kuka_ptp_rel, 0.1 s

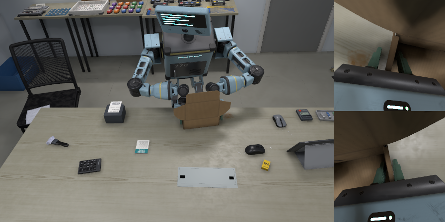R joints 106 26 -85 107 -131 92 -106, 548 -93 31, 43 -8 -90, 5 -99 11, 19. L joints 107 31 -86 110 -129 93 -101, 539 130 21, 40 13 -91, 5 -99 -12, 40. Torso joints 316. Base. Camera 1717 -208 1169, -75 1 -66, 7 100 -6

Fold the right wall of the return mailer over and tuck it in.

R: PTP_REL {A1 -0.16, A2 0.09, A3 -0.10, A4 -0.01, A5 -0.18, A6 -0.16, A7 0.00}
R: GRIP(15.8)
L: GRIP(39.9)
